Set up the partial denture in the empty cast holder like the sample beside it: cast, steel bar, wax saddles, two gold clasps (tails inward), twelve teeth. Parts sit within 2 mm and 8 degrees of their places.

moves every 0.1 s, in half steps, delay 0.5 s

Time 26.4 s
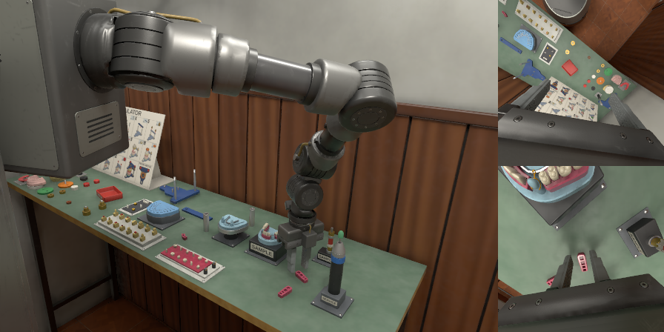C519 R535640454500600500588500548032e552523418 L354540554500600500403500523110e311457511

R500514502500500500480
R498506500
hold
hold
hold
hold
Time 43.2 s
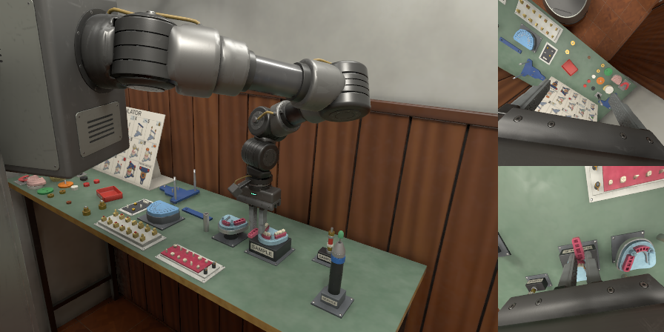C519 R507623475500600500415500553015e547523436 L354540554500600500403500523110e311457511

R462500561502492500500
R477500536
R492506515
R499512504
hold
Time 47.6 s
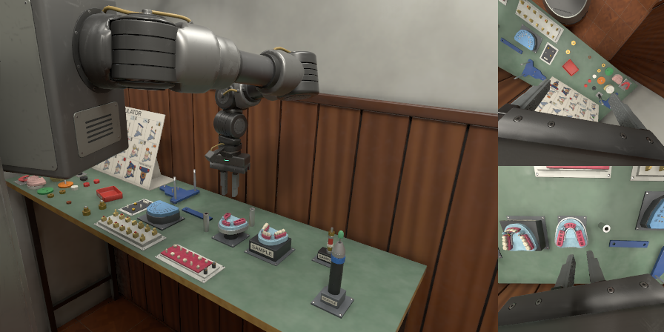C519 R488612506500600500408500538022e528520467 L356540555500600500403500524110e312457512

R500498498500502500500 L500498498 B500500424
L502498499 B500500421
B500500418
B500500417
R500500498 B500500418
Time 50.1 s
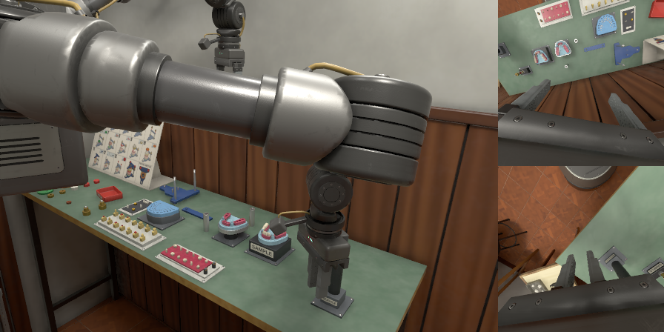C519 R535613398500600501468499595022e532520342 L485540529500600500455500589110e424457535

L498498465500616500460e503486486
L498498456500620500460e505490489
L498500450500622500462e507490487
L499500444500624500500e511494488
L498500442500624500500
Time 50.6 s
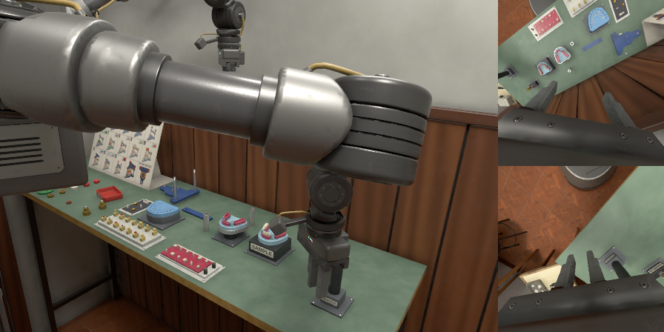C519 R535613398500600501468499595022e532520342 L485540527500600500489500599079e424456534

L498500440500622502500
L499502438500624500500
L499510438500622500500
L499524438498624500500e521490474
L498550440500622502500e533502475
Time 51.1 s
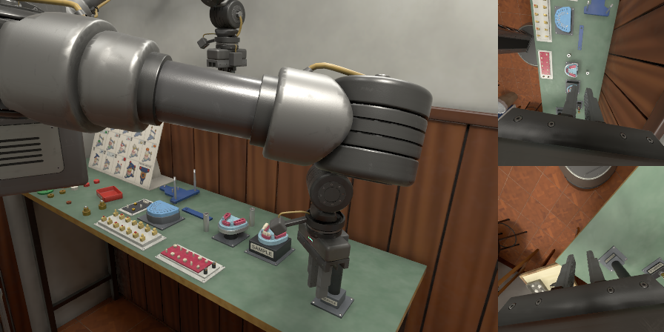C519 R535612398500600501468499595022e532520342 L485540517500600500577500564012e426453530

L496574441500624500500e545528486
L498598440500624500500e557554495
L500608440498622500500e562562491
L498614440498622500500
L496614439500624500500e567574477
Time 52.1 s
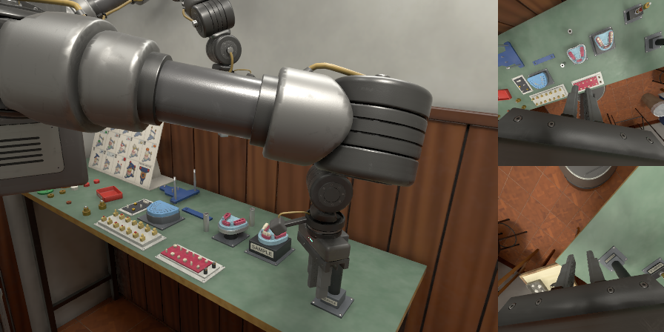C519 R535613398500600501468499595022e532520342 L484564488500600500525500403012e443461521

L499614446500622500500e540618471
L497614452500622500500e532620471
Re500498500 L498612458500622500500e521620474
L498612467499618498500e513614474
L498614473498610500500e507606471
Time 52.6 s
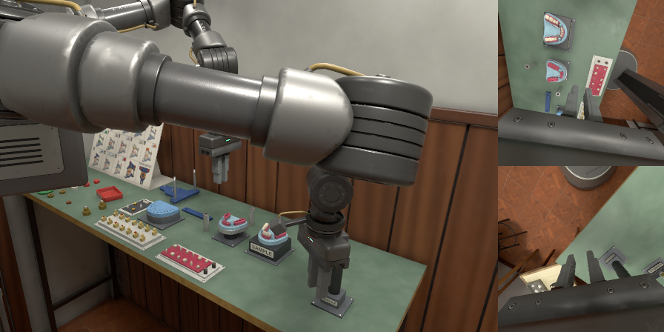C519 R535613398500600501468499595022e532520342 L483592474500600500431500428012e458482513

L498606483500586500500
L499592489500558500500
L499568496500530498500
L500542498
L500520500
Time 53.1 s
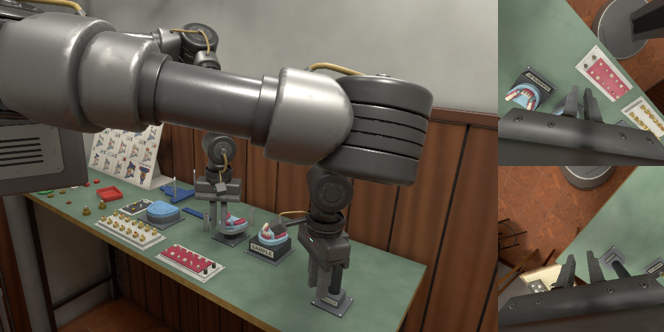C519 R536613398500600501468499595022e532520342 L483619462499600500402499519012e466510506

hold
hold
hold
hold
hold
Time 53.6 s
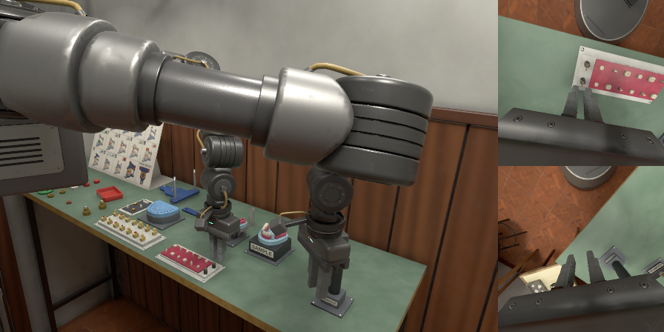C519 R536613398500600501468499595022e532520342 L483639460500600501420499559012e466525500

hold
hold
hold
L500500498
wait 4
L500500500500498500488
hold
hold
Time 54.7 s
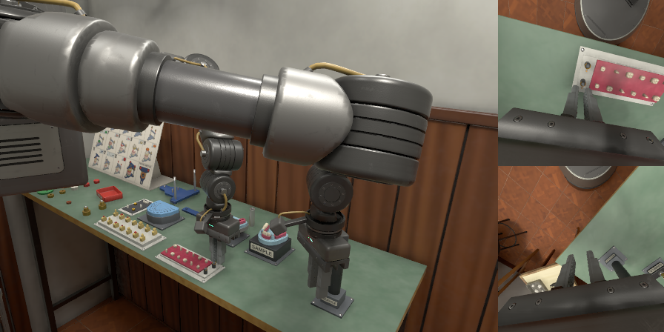C519 R535613398500600501468499595022e532520342 L483639460500600500419500559012e466526499

hold
hold
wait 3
L500492502
L501478504
L504454517500492500500
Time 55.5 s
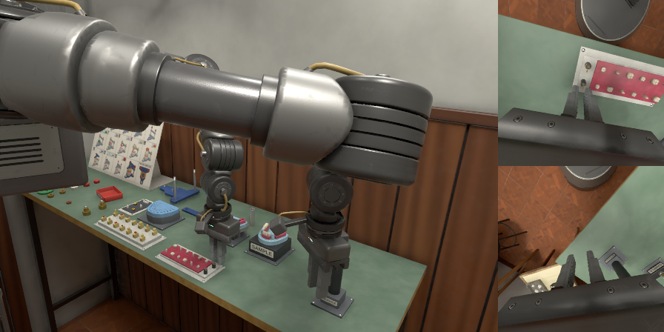C519 R535613398500600501468499595022e532520342 L483639460500600500419500558012e466526499

L505432538500478500500
L511426571500458500500
L517442599498438500500e457470592
L520466620500424500500e443494599
L520486627500420502500
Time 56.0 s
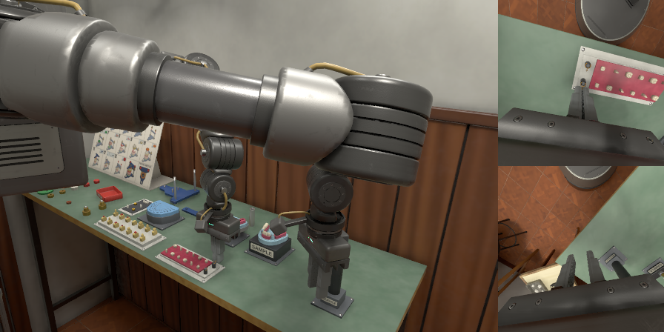C519 R535613398500600501468499595022e532520342 L483638460500600500419500558002e466525500

L521496614500428500500
L517500589500444500500
L511502556500464500500
L505504528502482500500
hold
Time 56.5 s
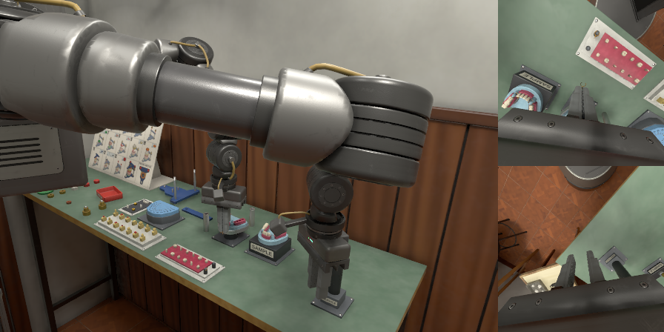C519 R535613398500600501468499595022e532520342 L486624477500600500403500525002e459516517

L500504502
hold
hold
hold
hold
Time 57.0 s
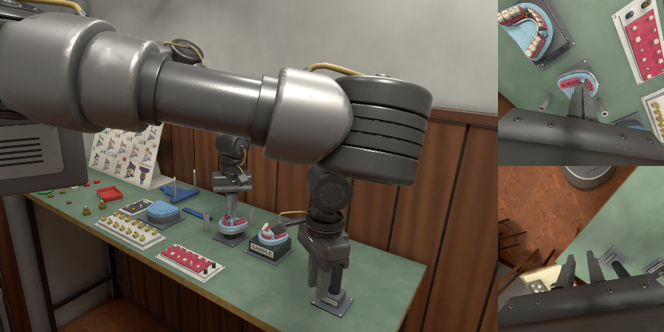C519 R535613398500600501468499595022e532520342 L490624496500600500401500483002e452517527

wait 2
L499504498500494500500
L499510498500490500500
L499514498
L499512498
L500510500
L500508500
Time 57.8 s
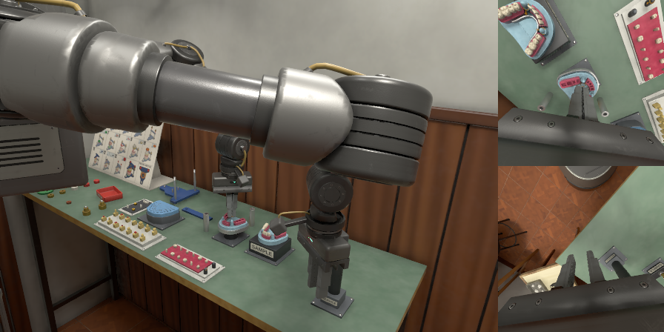C519 R535613398500600501468499595022e532520342 L490625496500600500401500483002e452518526

hold
hold
hold
L500500500500500500510
L500500500500500500507
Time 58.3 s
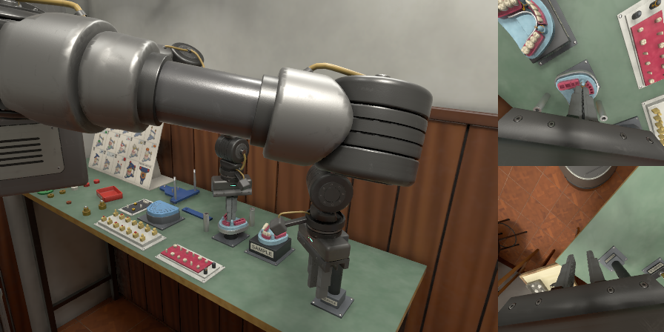C519 R535613398500600501468499595022e532520342 L489627496500600500402500479002e452520526

hold
hold
L498496500
L498484500
L499472498500500500505
L497472487500506500500
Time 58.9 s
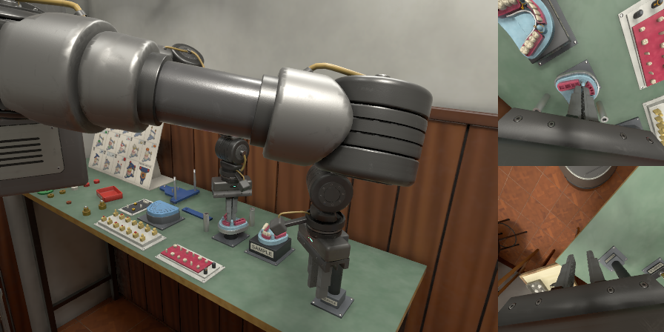C519 R535613398500600501468499595022e532520342 L490628496500600500402500479010e452520526

L493480469500516500500
L483490436500534500500
L476496406500550500500
L470500379500568500500
L466506368500580500500
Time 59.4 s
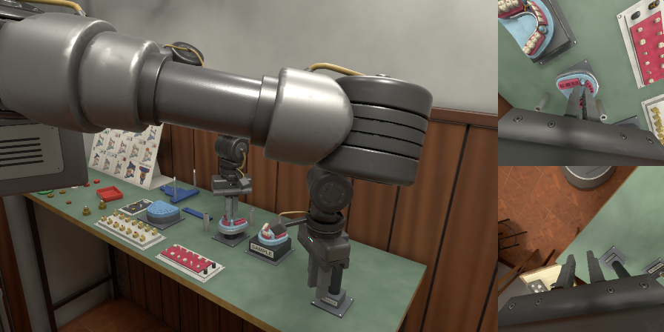C519 R535613398500600501468499595022e532520342 L489625496500600501402500479007e452519526

L465524368500578500500
L466544378500568502500
L475564407498550501500
L484572438498534500500
L493562471500516500500
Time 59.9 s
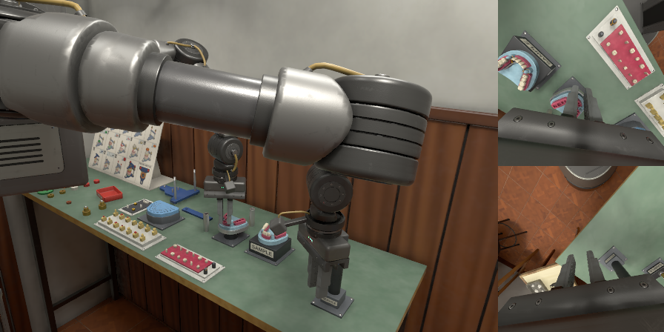C519 R535613398500600501468499595022e532520342 L485623480500600501400500510012e457517519

L495544488500506500500
L500520500
L500508502
hold
hold
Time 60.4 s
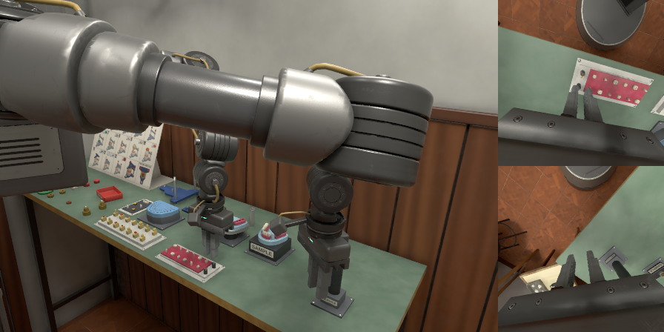C519 R535613398500600501468499595022e532520342 L478634454500600500418500557012e466526500

hold
hold
hold
hold
hold
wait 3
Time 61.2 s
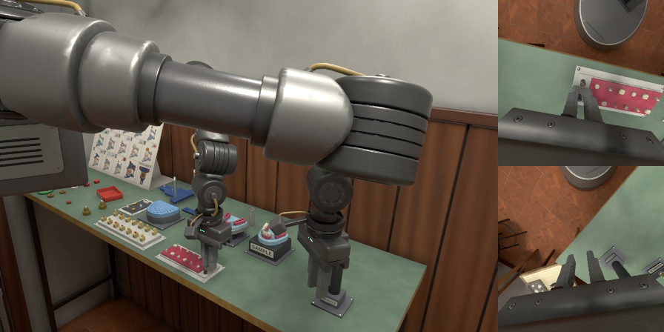C519 R535613398500600501468499595022e532520342 L478639453500600500419500559012e465530498

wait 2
L500498502500500500488
hold
L500500500
hold
L500492500
L500478500500498500500
L500454502500484500500
L501430504500464500500
L502426509500436500500
L501442513500410500500
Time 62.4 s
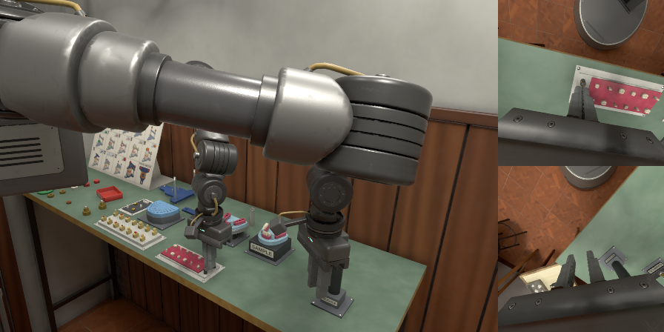C519 R535613398500600501468499595022e532520342 L478639453500600500419500559002e465530498

L502468517500390500500
L503486521500382500500e485508527
L506498526500380500500
L505500530500382500500
L506502534500380500500
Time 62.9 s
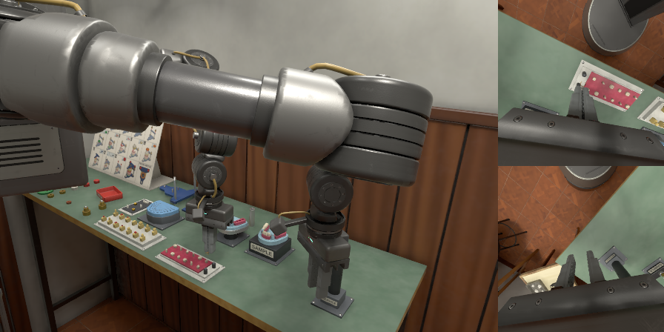C519 R535613398500600501468499595022e532520342 L478626454500600500406500534002e466523502

L507500539502380500500
L506500541500382500500
L508500543500380500500
L507500545500382500500e475512533
L509500546502380500500e483494529
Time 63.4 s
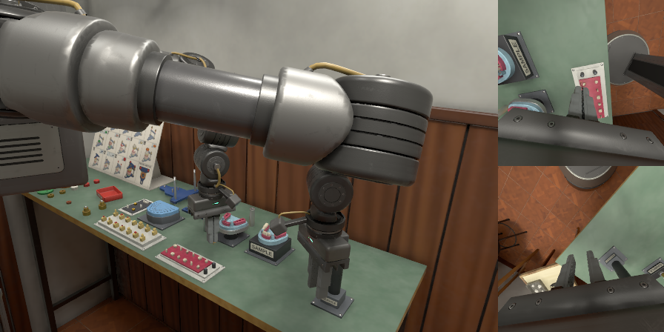C519 R535613398500600501468499595022e532520342 L479624460500600500418500442002e462525509

L509500546502382500500e486490525
L509500546502382500500
L508500543500380500500
L507500545500380498500e479500526
L507500545500382498500e482494524
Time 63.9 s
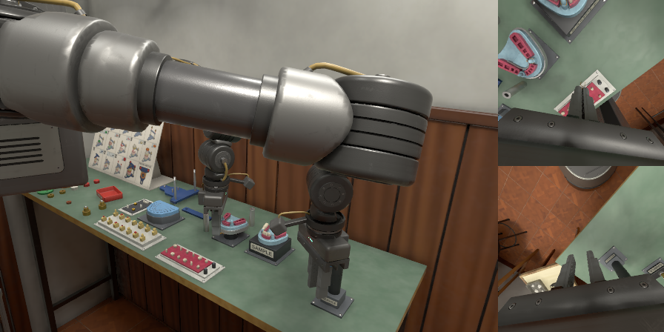C519 R535613398500600501468499595022e532520342 L481624470500600500503500400002e456530518

L509500548500380500500e482498522
L508500543500380500500e483504519
L508500543500380500500e485496519
L509498539500380500500e486500515
L507498537500380500500e484506515
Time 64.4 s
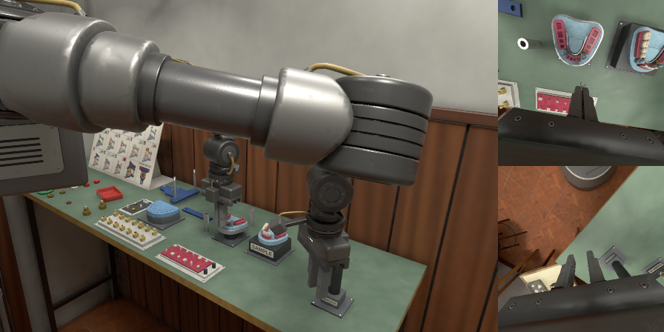C519 R535612398500600501468499595022e532520342 L483624481500600500584500446002e451530524

L505500530500382500500e489500512
L504502528500380500500e489498512
L504500524500380500500e489502510
L503500519500384500500e492502506
L503500513500400500500e495500505
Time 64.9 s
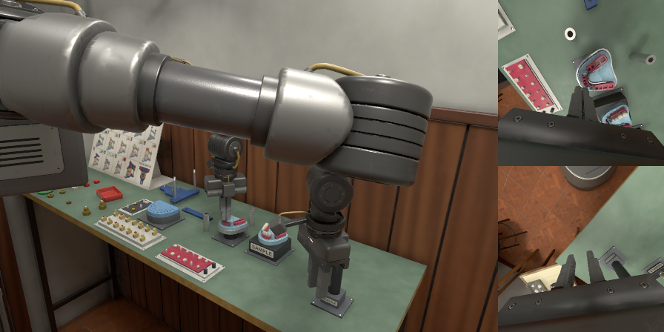C519 R535613398500600501468499595022e532520342 L486624491500600500591500541002e447529529

L501498511500420500500
L501500506500448500500
L499504504502472500500
hold
L500502498500498500500
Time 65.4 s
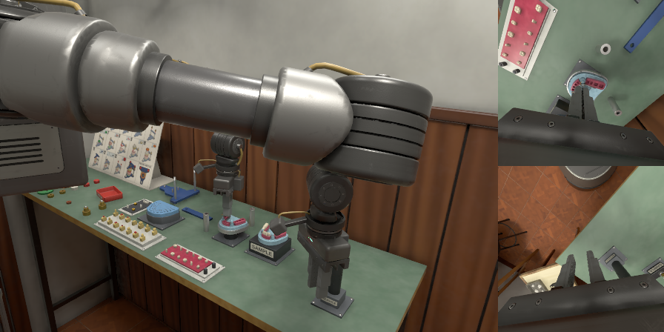C519 R535613398500600501468499595022e532520342 L487624497500600500518500598002e444530531

hold
L500500500
hold
hold
hold
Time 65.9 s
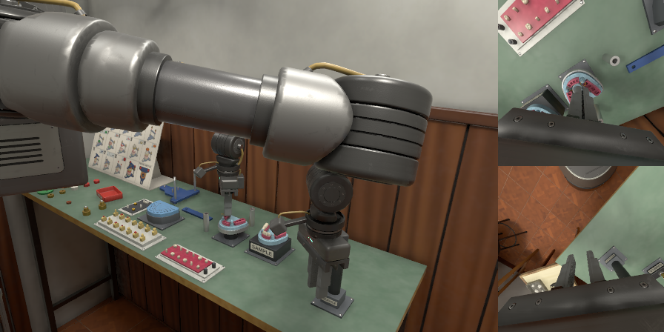C519 R535613398500600501468499595022e532520342 L487624498500600500486500599002e444531532

hold
L502506500500502500500
L502512500500504500500
L502514500
L500512500
L500510500
L498508500
L500506500
L500502500
hold
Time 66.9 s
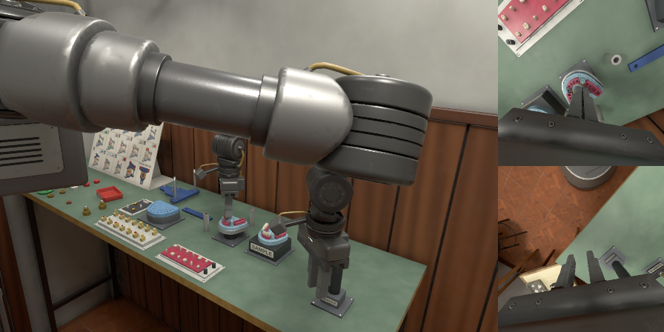C519 R535613398500600501468499595022e532520342 L487626498500600500488500599002e444532531

hold
L500500500500500500510
L500500500500500500507
hold
hold
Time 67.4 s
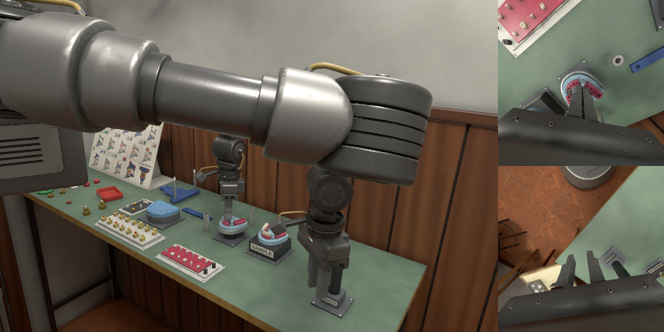C519 R535613398500600501468499595022e532520342 L487628498500600500488500599002e444533531

L500492500
L500478500
L498470500500500500509
L495474497500502500500
L483486484500512500500e503480505
L465494465500526500500e508476502
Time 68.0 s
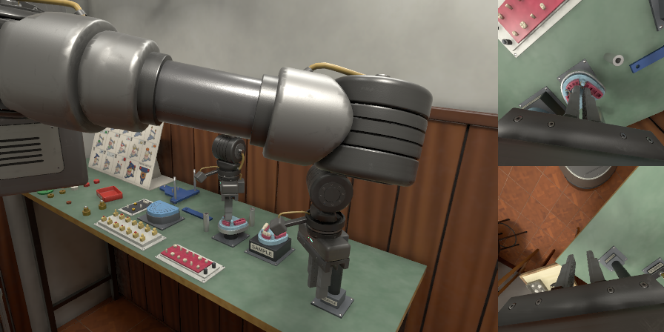C519 R535613398500600501468499595022e532520342 L487628498500600500488500599007e444533531

L443498441500546500500e506484499
L417502420500566500500e506500493
L406516407500576500500e511518482
L404536406500576502500
L419558420500562502500
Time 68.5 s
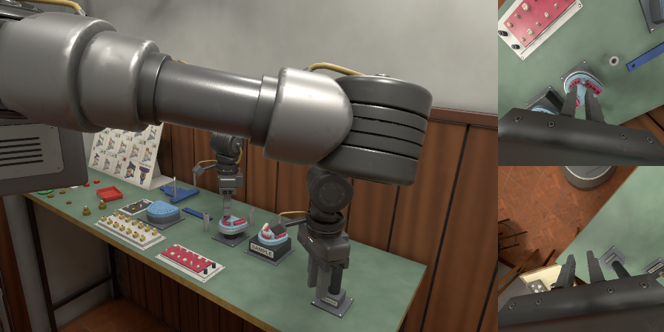C519 R535613398500600501468499595022e532520342 L485623496500600500493500600016e444530532

L442574443500546502500
L467572467500526500500
L485554486
L494532499e486530497
hold
